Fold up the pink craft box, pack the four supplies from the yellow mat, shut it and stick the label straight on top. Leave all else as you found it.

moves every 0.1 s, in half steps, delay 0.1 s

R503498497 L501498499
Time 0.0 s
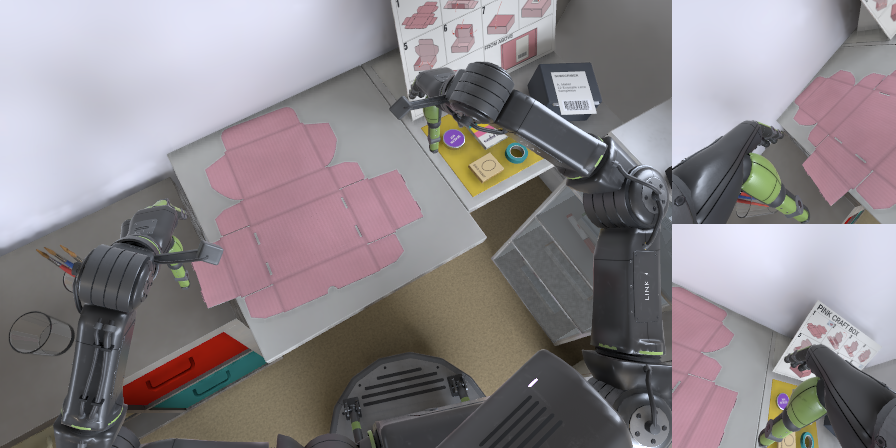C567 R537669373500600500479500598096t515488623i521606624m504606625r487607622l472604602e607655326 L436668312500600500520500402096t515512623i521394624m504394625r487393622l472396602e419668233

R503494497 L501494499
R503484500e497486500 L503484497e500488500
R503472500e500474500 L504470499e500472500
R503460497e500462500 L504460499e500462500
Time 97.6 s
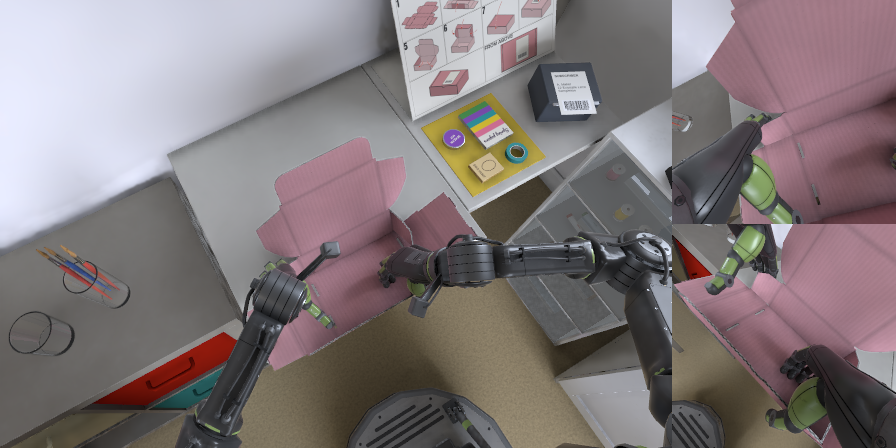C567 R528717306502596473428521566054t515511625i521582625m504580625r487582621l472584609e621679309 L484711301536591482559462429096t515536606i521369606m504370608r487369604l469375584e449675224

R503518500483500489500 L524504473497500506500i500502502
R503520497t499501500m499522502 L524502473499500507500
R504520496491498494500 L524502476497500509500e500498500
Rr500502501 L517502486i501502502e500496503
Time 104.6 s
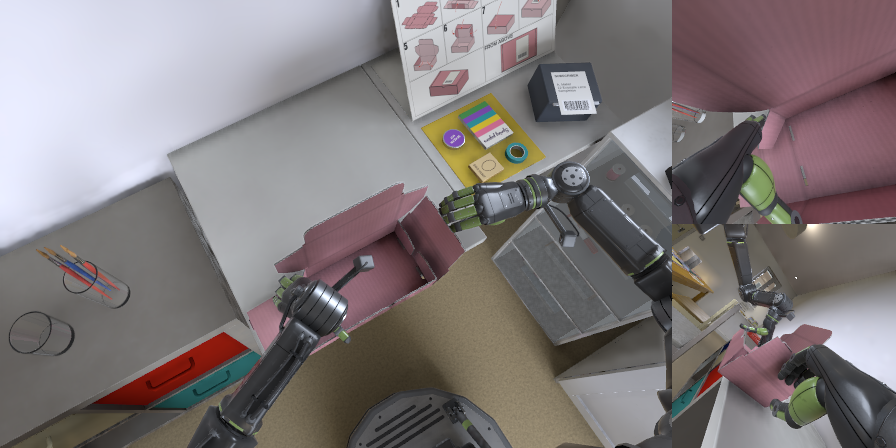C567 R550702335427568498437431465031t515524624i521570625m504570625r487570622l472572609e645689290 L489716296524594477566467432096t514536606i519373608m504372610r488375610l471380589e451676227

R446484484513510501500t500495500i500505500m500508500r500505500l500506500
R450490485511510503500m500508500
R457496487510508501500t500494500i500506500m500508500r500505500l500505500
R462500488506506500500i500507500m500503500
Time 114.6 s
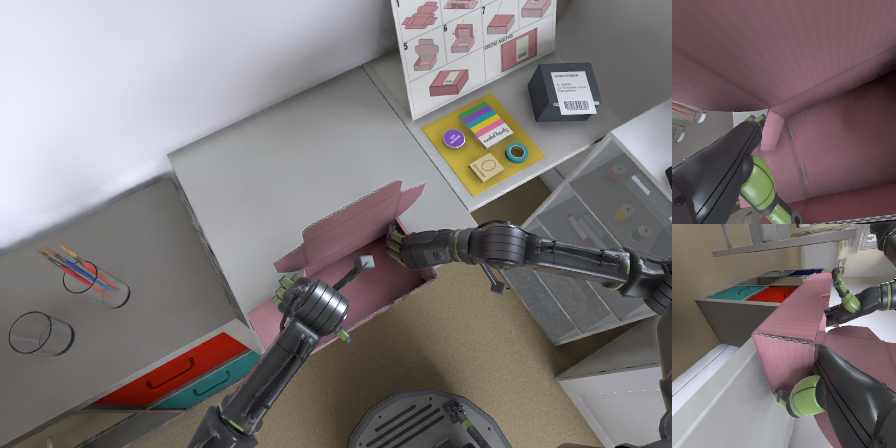C567 R531717334469566569413510451003t515542623i520560624m505560623r487559621l473562609e639684299 L489716295524594477566467433096t514536606i520373609m504372610r488375610l471380590e451676227

hold
R497510494504498501500
hold
Rt505533480i501484493
R496512496504498504500t503527486i501488496m500495498r500497499
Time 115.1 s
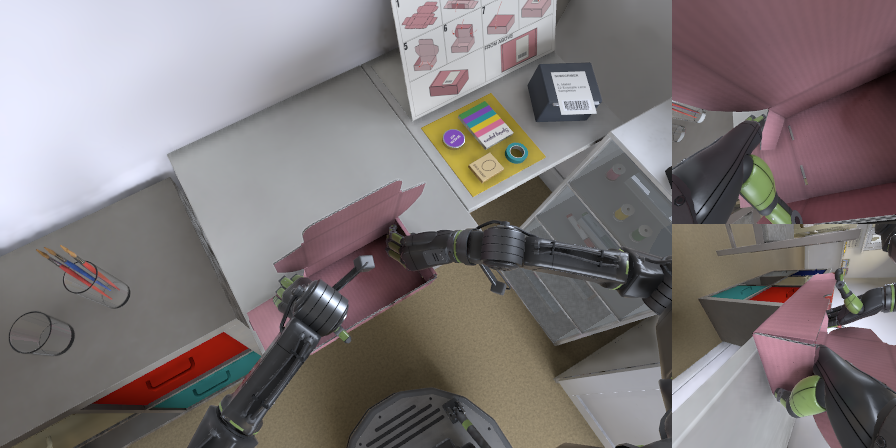C567 R531717334469565569414512451003t515542623i519560624m505560623r488558621l473559609e638684299 L489716295524594477566467433096t514536606i520373609m504372610r488375610l471380590e451676227

R496514496507498507500t502521490i501491497m500497499r500498499l500501500
R496518496507498507500t501517492i500494498m500498499
R497520497509498508500t501515494i499495499m500499500
R497522497509498508500t501514495i499496499r500499500
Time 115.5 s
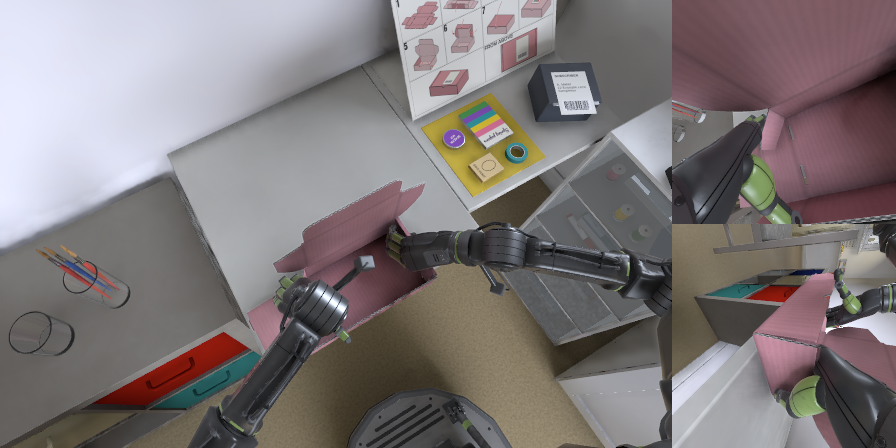C567 R531717334467563570413510451005t516540623i521560624m505560624r488558621l473560609e639684298 L489716295524594477566467432096t514536606i520373609m504372610r488375610l471380590e451676227

R497524500510496510500t501513495i499497499
R497528500512496511500t501513495l500501500
R499530501513498510500t500512495i500498499
Rt500512496i500499500m499500500
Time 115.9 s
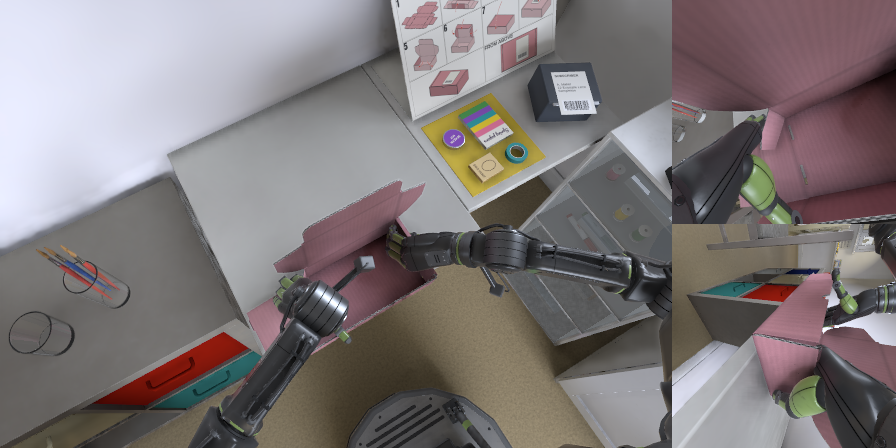C567 R530717334465562571413507451006t517538624i520559624m505559624r488558621l473561609e640684298 L489716295524594477566467432096t515536606i520373609m504372610r488375610l471380590e452676227

R499532501
Rl500501500
Rt500512496
Rt500516494i500497499
Rt502529486i500490496m501496498r500499499
R499534501t504540476i499483492m501492496r500497499l500499500
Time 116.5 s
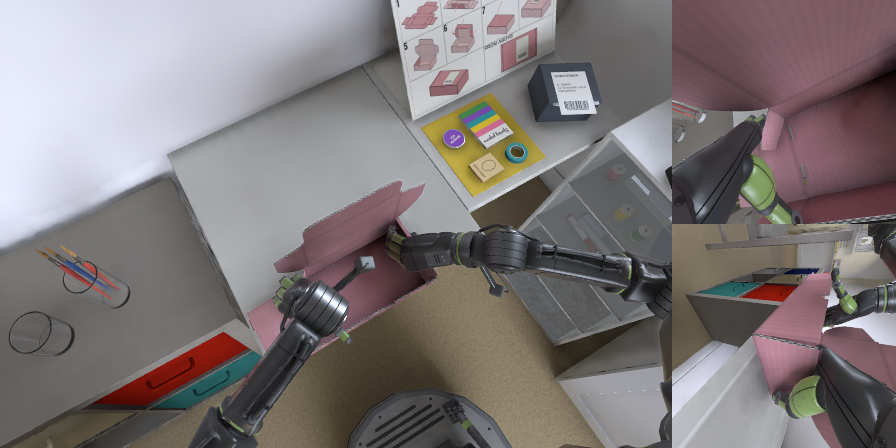C567 R530717334465562570413507451006t517538624i521560624m504559624r488558621l473562609e640684298 L489716295524594477566467432096t515536606i520373609m504372610r488375610l471380590e452676227

hold
Rt504540476i499483493m500492497r501496499
R499536501
Rr501496498l500499500
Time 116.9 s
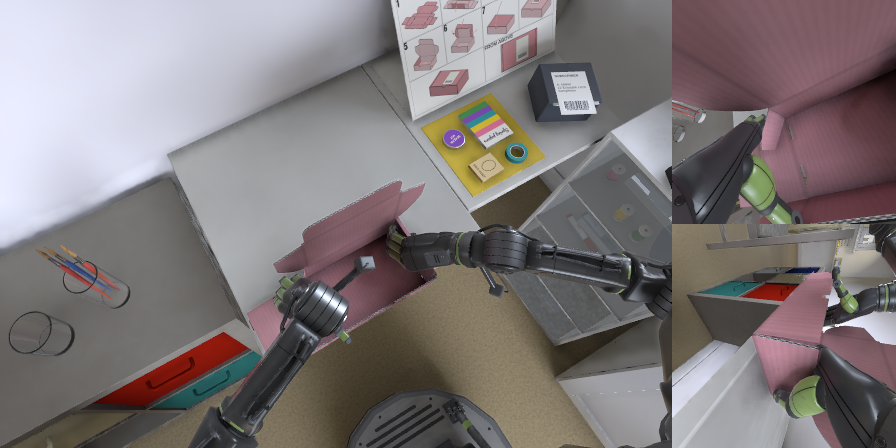C567 R530717334466562570413507451003t517539623i519557623m504557623r488557621l473561609e640685298 L489716295524594477566467432096t515536606i520373609m504372610r488375610l471380590e452676227

R499536501
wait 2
R499538501514496505500t504535480i501487494m501495497r500497499
R499542501516496504500t503531484i501489496m501496499r500498499
R499544501514496503500t502528486i501491496m500497498
R499546501516496501500t502526488i500492497m500497499r500499500
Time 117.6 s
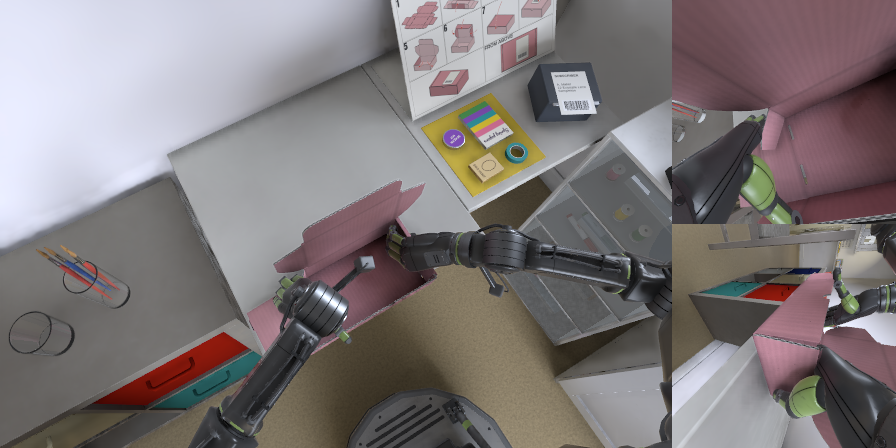C567 R530717334466562571413509451003t517539624i521558624m505558623r488557621l473560609e639684298 L490716295524594477566467432096t515536606i520373609m504371610r488375610l471380590e452676227

R499548501t502525489i500493497m500498499
Rt501524490
R499548501513498504500t501523490i499494498
Rt501523490
Rt501522490
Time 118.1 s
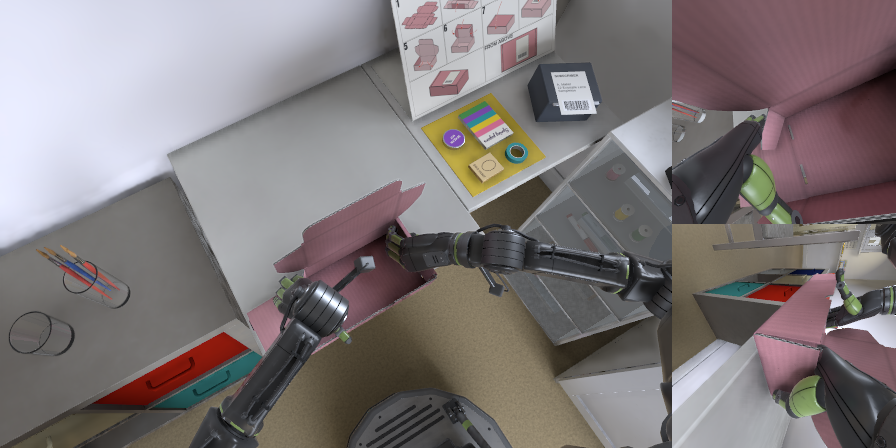C567 R530717334467562571414511451004t517539624i520558624m504558623r488556621l473560609e639684298 L490716295524594477566467432096t515536606i520373609m504371609r488375610l471380590e452676227

Rt501522491m500499500
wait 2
R499546501t501521491 L499520499500498503500
Ri500495498 L497520497500496503500
R499544501 L496520499500496503500
L496520499501494504500
L496520499501494504500
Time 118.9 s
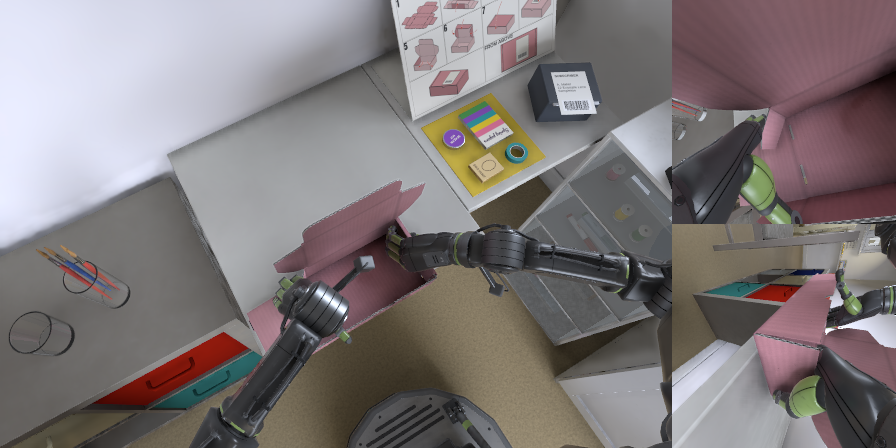C567 R530717334467562571414511450004t516539624i520558623m504558623r488556621l473560609e639684299 L489716295525594478567467434096t514536606i521373609m504372610r488375610l471380590e452676227

L496518499501494504500
L496518499
hold
hold
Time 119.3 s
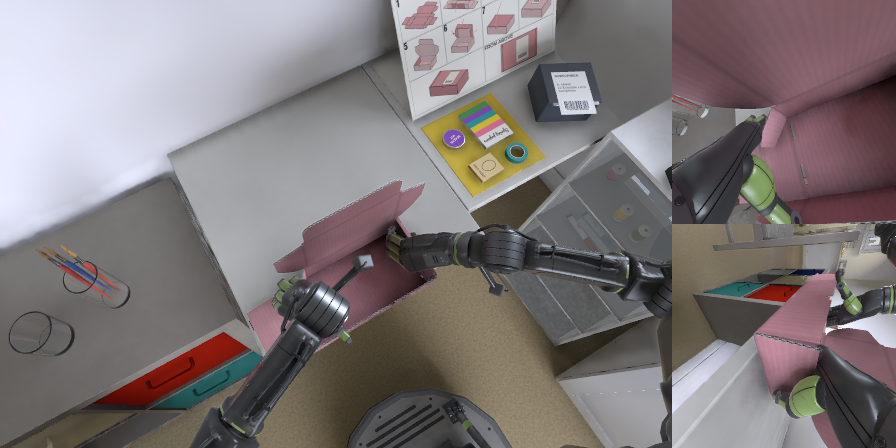C567 R530717334467562571414511450004t516539624i520558623m504558624r488556621l473560609e639684299 L489716295525594479569467436096t514536606i521373609m504372610r488375610l471380590e452676227

hold
R500534500509498506500 L496512499502498507500
R501526499504498507500 L496506499
R500518497503498508500 L497504500503496506500
R500512497502498507500 L497502497
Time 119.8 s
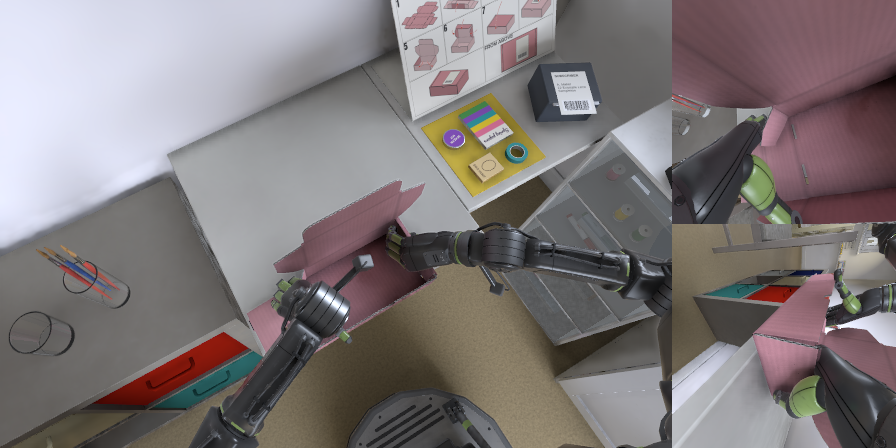C567 R530717334467563570414509450004t516539624i520558623m504558624r488557621l473560609e639684299 L489715295524595478570467436096t514536607i521374609m504372610r488375610l471380590e452676227

L496502496504496504500
L494504497504496504500t501496503
hold
R500512497
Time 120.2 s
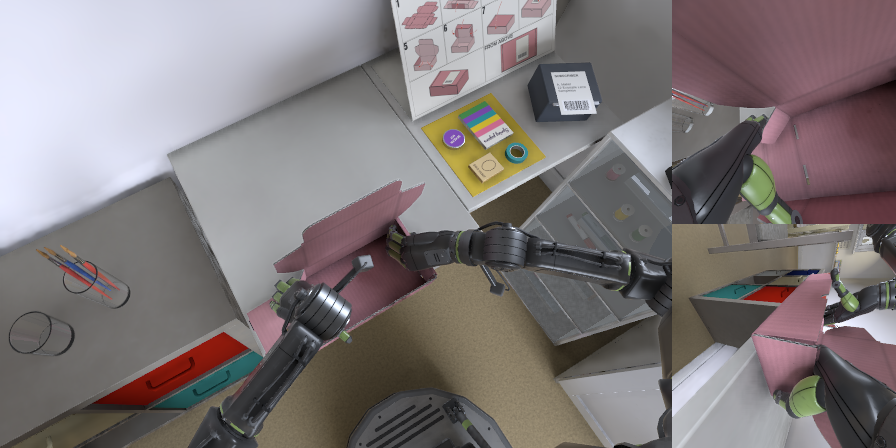C567 R531717334466564569413507450004t516539624i520558623m504558624r488557621l473560609e640684298 L488715294524595480572469437096t514536607i521374609m504372610r488375610l471380590e451676226

L499506499500498503500
hold
hold
R500518497507498504500
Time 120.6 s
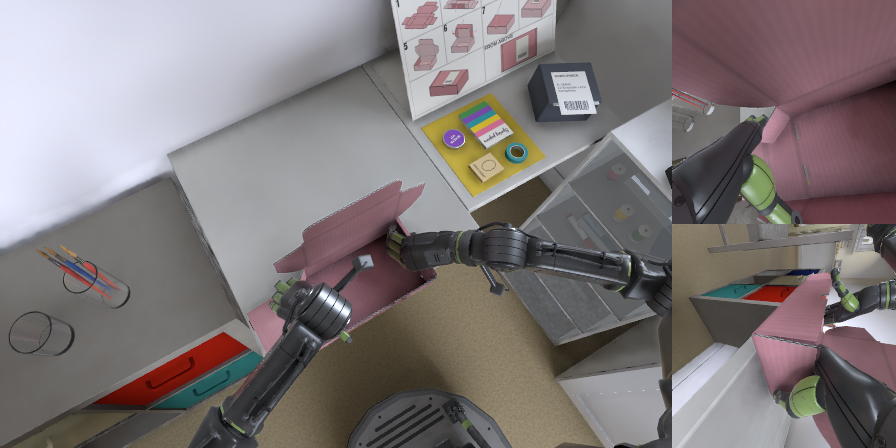C567 R531717334466564569413507451004t516539624i520559623m504558624r488557621l473560609e640684298 L488715294523595480572469438096t514536607i521374609m504372610r488375610l471380590e452676227

R500522497509496506500
R500528497511496505500
R499534499511496505500 L497506500
R500540500514496505500
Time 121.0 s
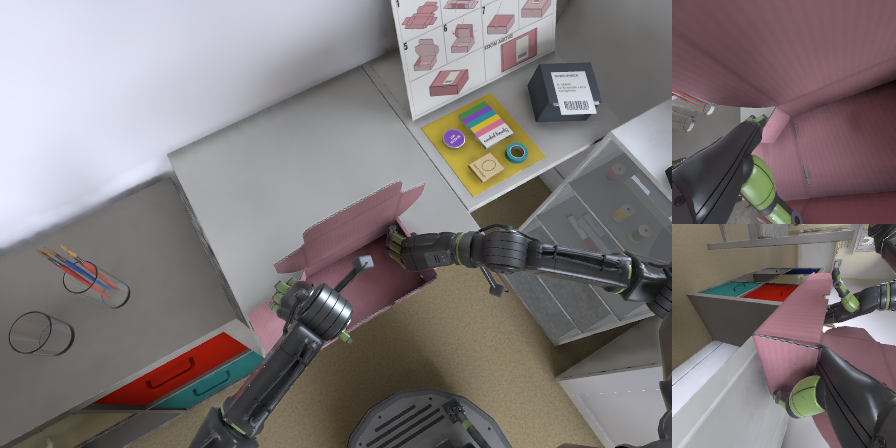C567 R530717334466561571413508451004t516539624i520558623m504558624r488557621l473560609e640685298 L489715294523595480572470438096t514536607i520374609m504372610r488375610l471380590e452676227

R500544500516494507500
hold
R500546503
hold
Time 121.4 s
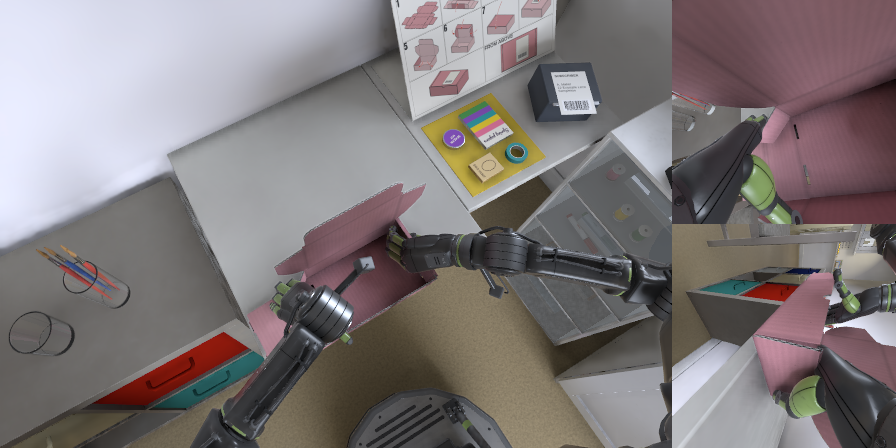C567 R530716334465560572413508451004t516538624i520558623m504558624r488557621l473560609e640685298 L489715294523595481572470438096t515536607i520374609m504372610r488375610l471380590e452676227

hold
Rt501520492i500496499l500501500
Rt501517494i500497500m500499500r500499500
Rt500515495i500498500m500501500
Rt500514495i500499500 Li501500500
Rt500514495r500501500l499501500
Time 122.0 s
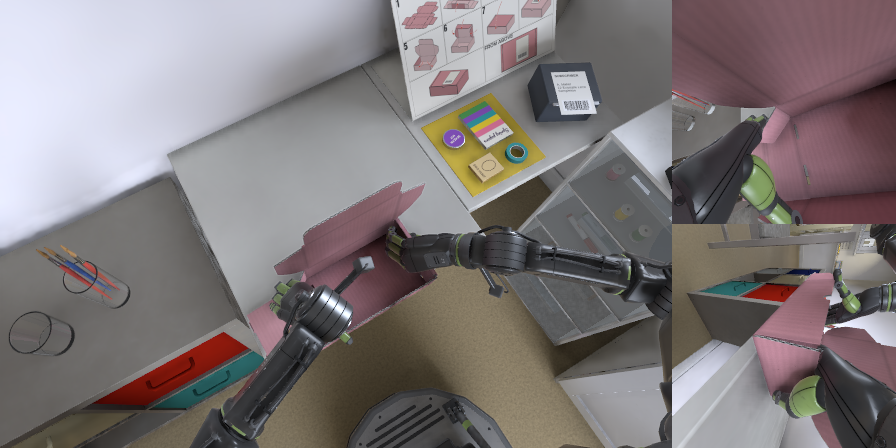C567 R530717334465561571414508450006t516538624i520558624m504558624r488557621l473561609e640684298 L489715294523595480572470438096t515536607i520374609m504372610r488375610l471380590e452676227

Rt500513495
Ri500499499
Rt500512496r500499500
R503542503513498507500
R503534503509498506500
R503522503501498504500i500499500
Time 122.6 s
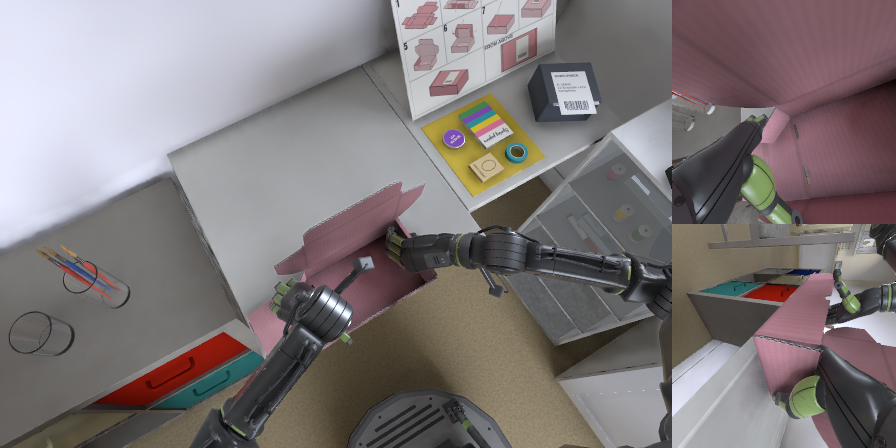C567 R530717334465561571414508450007t516537624i520559624m504559624r488557621l472562609e640684298 L489715294523595480572470438096t515536607i521374609m504372610r488375610l471380590e452676227

R501512501496498504500r500501500 L496504501501496501500
R501504501493498502500 L493504499503494503500
R500500503490500499500t502511497r500499500 L493504496503492506500
R497500503484500496500t502510497r500498499 L493504496503492506500
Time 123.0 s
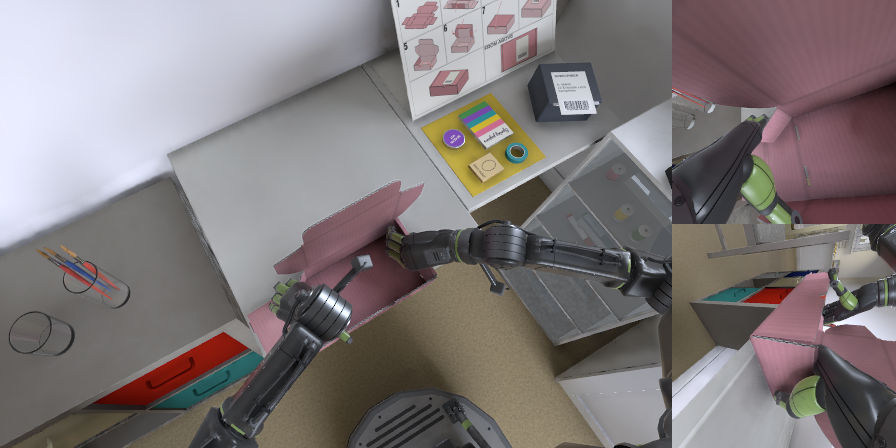C567 R531717334467567566414506450006t515539624i520560624m504559624r487558622l472562609e639683299 L488715294524595481573470439096t514536607i521374609m504372610r488375610l471380590e451676226

R497500503481500493500t502509497 L493504496503494503500
R497500503481500493500 L493504496503494503500
Rr500498500
R497502500496500499500i500497499m500498500r500499500l499501501
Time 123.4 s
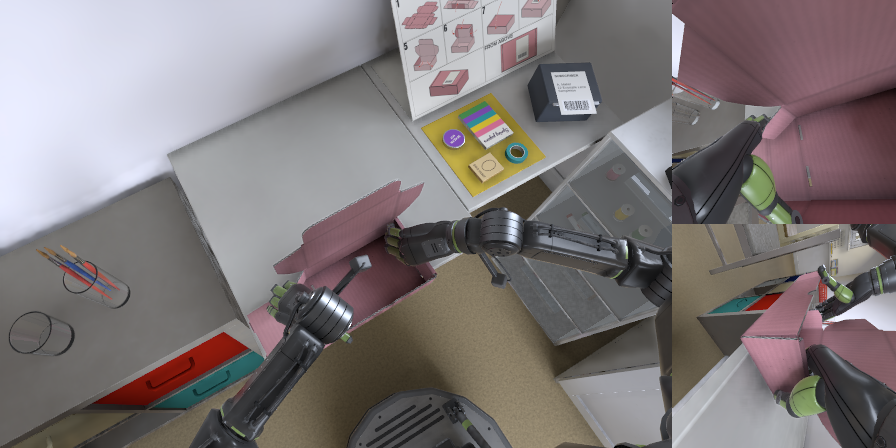C567 R530717334470577557414504450006t515539624i520560624m504560624r487559621l473562608e637680302 L487715293523596483577471443096t515536607i521374609m504372610r488375610l471380590e451677226

hold
hold
R497502500t501505499i500499500m500499500l499500500
R496500501t500501500i500501500m500500499r500499500l500500499
R494498500499498499500t500498500i500502500m500503500r500502500l500502500
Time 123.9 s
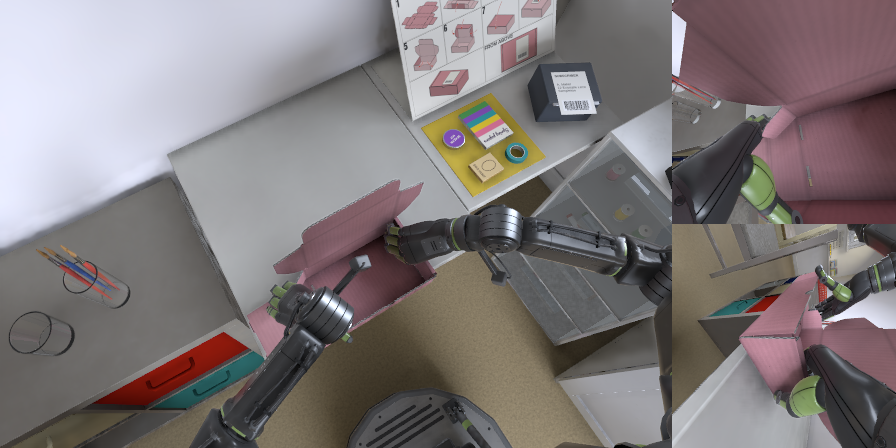C567 R530717334470577556414503449006t515539624i520560624m504560624r487559621l474562609e637680302 L487715293523596483577471443096t515536607i521374609m504372610r488375610l471380590e451677226

R494498500i500502500l499503500
Rr500502500l499502500
hold
hold
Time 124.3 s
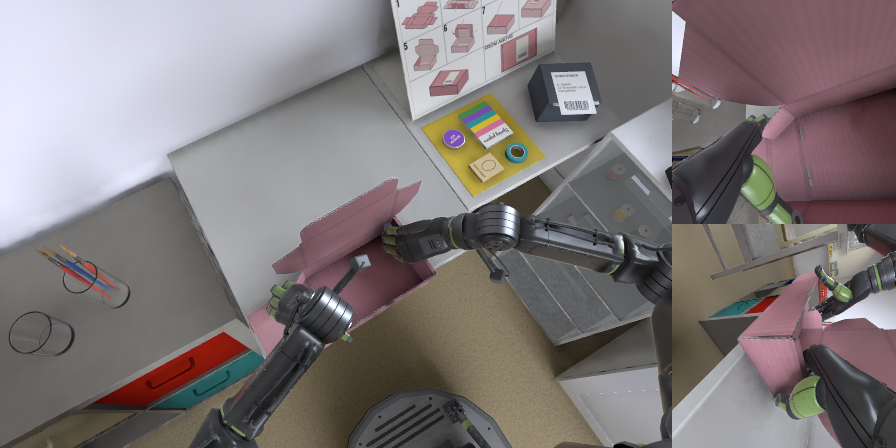C567 R529717335470577556414504449012t515536624i520563625m504563624r487561621l474564608e636680303 L487715294523596483577471443096t515536607i521374609m504372610r488375610l471380590e451677226

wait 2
R500498497
hold
Rt500501499
hold
Rt500502499
hold
L496506496500496503500
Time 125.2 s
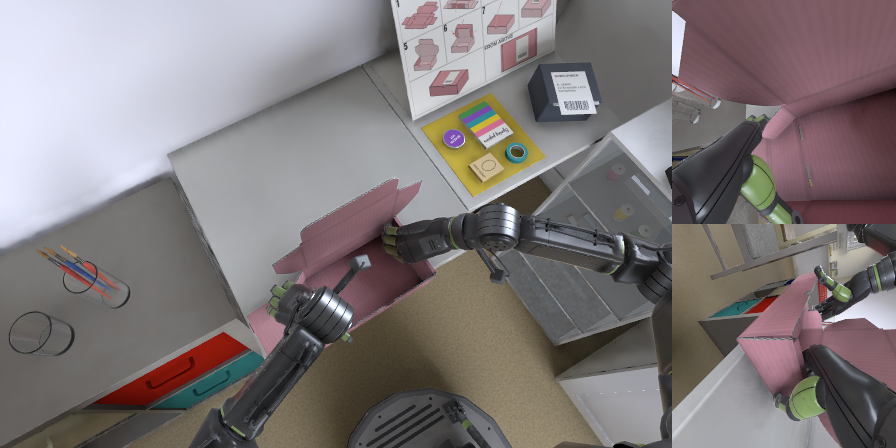C567 R530717334470577556414503449012t515536624i520563625m504563624r487561621l473564608e636680303 L487715294523596483577471443096t515536607i521374609m504372610r488375610l471380590e451677226

Rt501498500i501502500m500497501r500496500l499497501 L493506493500492503500
Ri501503501 L493504493501490501500
R499500499501500501500m500502501r500498500l499498501 L494504494503492503500
R500500500503500503500t501506499i500498500m500501500r501500500
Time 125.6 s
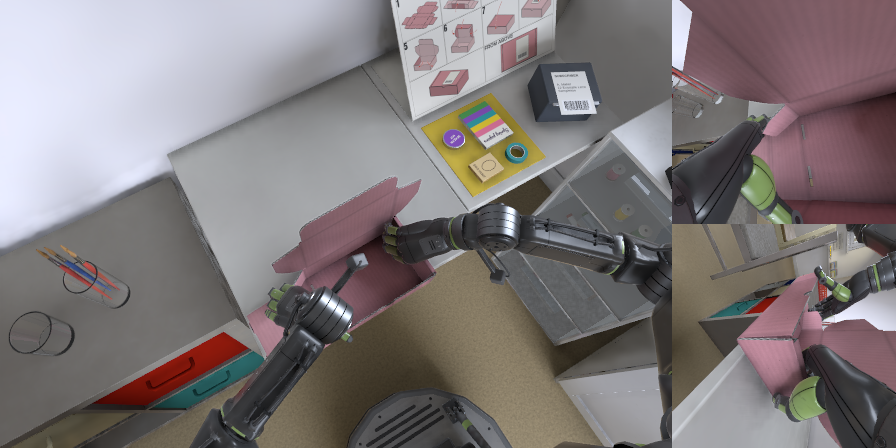C567 R529717334469577556414503449015t515534624i521566625m504561625r487559622l473561609e636680303 L487715293524596485580471447096t515536607i521374609m504372610r488375610l471380590e451677226

R501498501504498501500t501513496i500493498m500499498
R500498500504498501500t502518494i499491497m500496498r501498499
R499500499t501515495m500496498r500497499
Rt501512496m500497499r500495498
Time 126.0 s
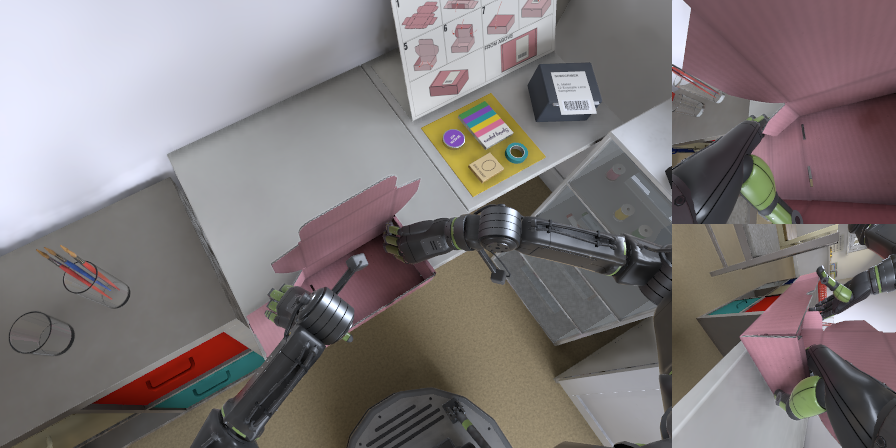C567 R530717335468575558415504448005t515540622i520561624m504561624r488560622l473561610e637680302 L487715293524596485580472447096t515536607i521374609m504372610r488375610l471380590e451677226

R499498499500500500500i500496499 L499498499500500500500
Rm500497499
Lt500495503i500501501m500501500r500501501l500501501
Rt502512496l500499500 Lt500496503
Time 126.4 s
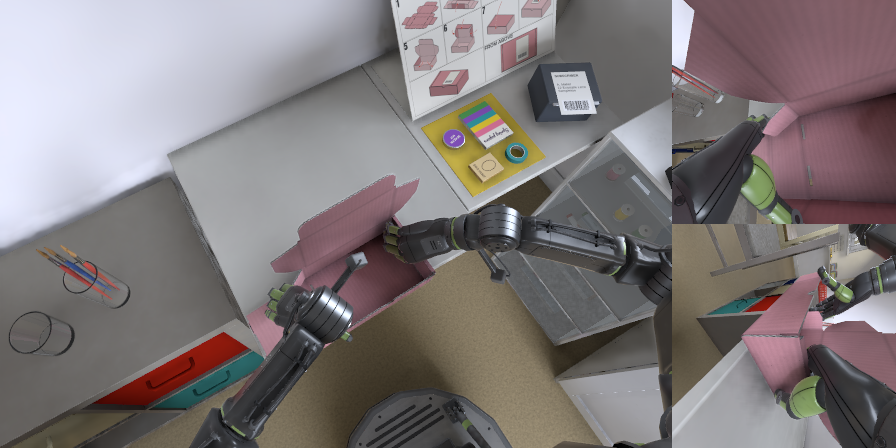C567 R530717335468575558415504448005t515540623i521561624m504561624r487559621l472561610e637680302 L487714293525596484580471447096t515535608i521374609m504372610r488375610l471380590e451677226

Lm500501501
Ri500495499
Rm500496499 L497502497r500501500
R499498496
R497498494501500501500t502513495l500499500 L494506494501498504500
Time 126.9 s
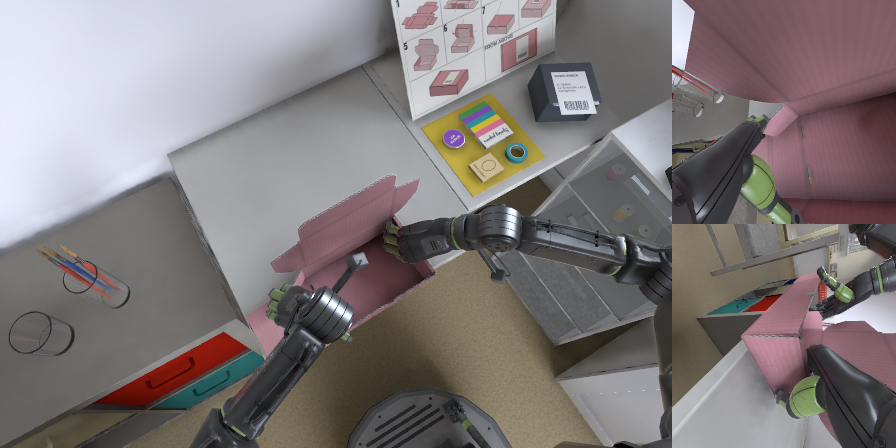C567 R530717335468575558415504448005t515540623i521560624m504560624r487559621l472560609e637680302 L487714293525596484580471447096t514533609i521374610m504373611r488377611l471381590e451677226

R498498493504500504500 L493510493
R498500493509500506500 L494510494501498504500
R498506493514498505500
R498510493516498507500 L494508497
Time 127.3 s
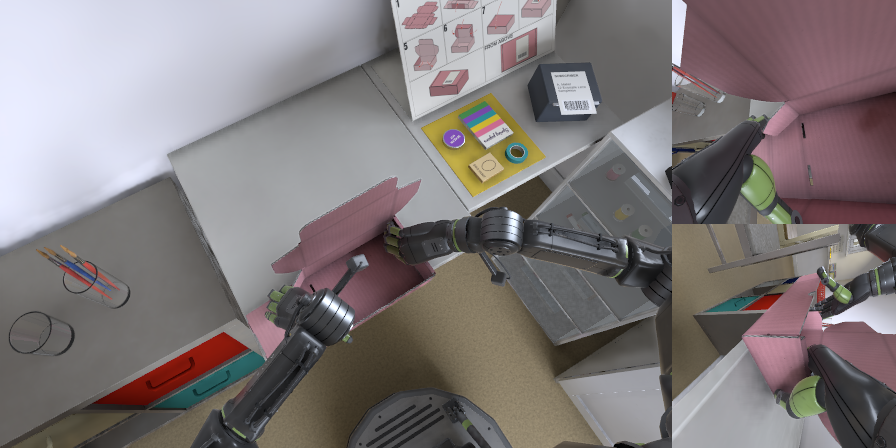C567 R530717335466572560415504448005t515540623i521560624m504560624r487559621l473560609e638681302 L487715293523596485581472448096t514535608i521374610m504373611r488377611l471381590e451677225

R498512493516500507500
R499514496514500505500
R499522496514498505500
R497528497514498505500t502515494i500495498r500498500
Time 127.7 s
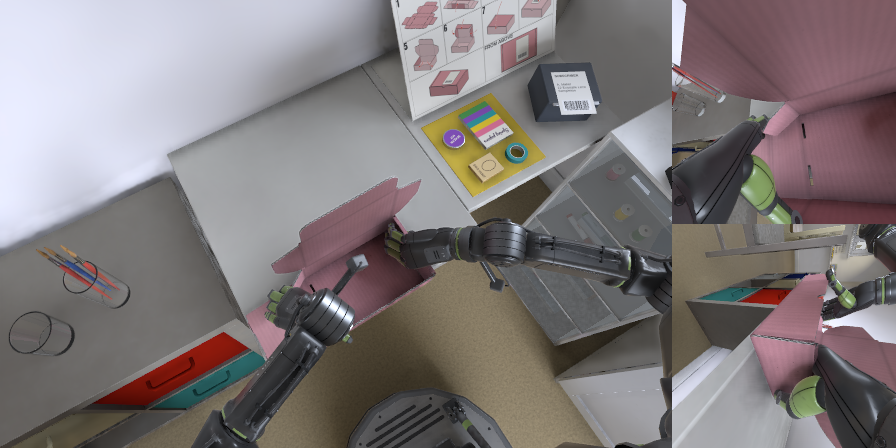C567 R530717335463564567415505448005t515539623i521559624m504559624r487558621l473559609e640683299 L487715292523596485581472448096t515535608i521375610m504373611r488377611l471381590e451677225

R499534499516498504500 L496508499
hold
Rr500498499
R497534500
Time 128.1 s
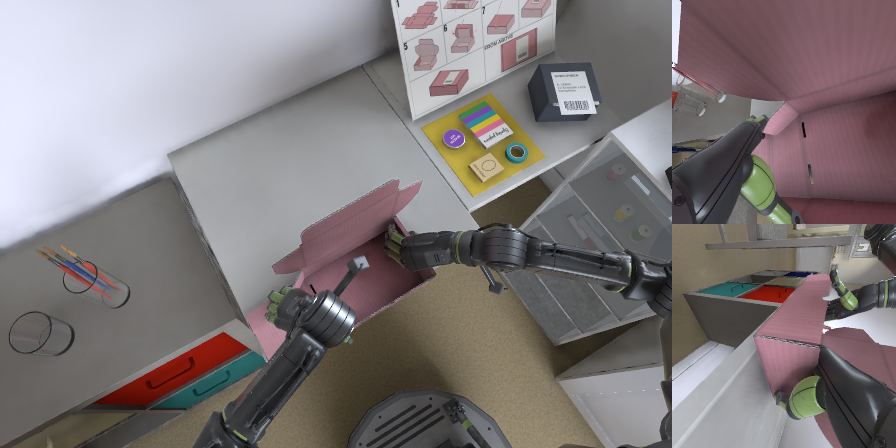C567 R529717335462561570415506448005t515539623i521559624m504559624r487558622l473559609e640684298 L487715292523596485581473448096t515535608i521375610m504373611r488377611l471381590e451677225

R497534500511498505500
hold
hold
L494512500497500497500
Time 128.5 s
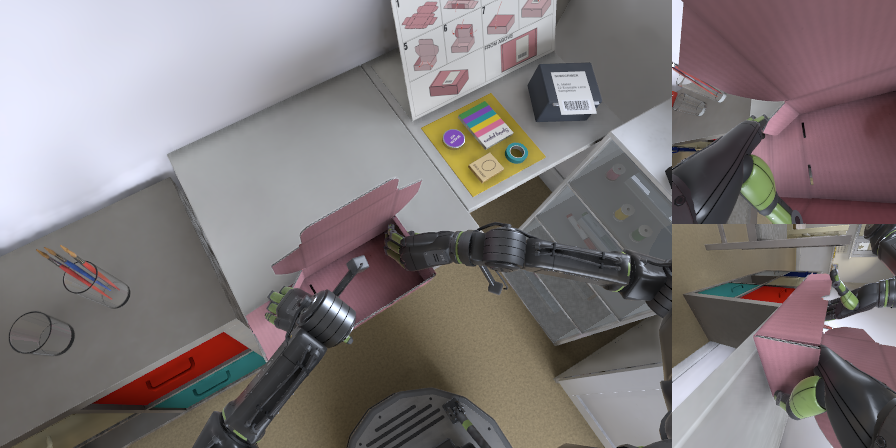C567 R529717335462561570414506449005t515538623i521559624m504559624r487558621l473559609e640684298 L487715292523596485581473448096t515535608i521375610m504373611r488377611l471381590e451677225

Rt502512496i500497499m500499499 L494518500496502493500
Rt501504499i500499500m500499500r500499500 L494520500494502492500
R500530500t500499500i500501500m500501500r500501500l500501500 L493520499494502494500
R500524497509496506500t499497500i500503500m500503500r500504500l500504500 L496520499496500496500
